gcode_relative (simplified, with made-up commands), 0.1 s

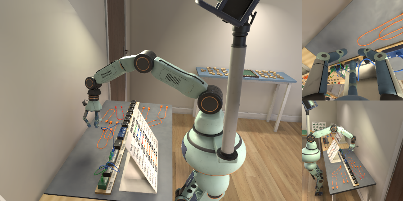R 625 -79 153, -1 23 -97, -89 -45 -10, 32, tips 0 -24 147, 21 12 147, -21 12 147. Base. Camera 216 1048 843, 6 -91 -41, -100 -8 4

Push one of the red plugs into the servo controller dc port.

G91 G1 X1.9 Y-3.9 Z10.5
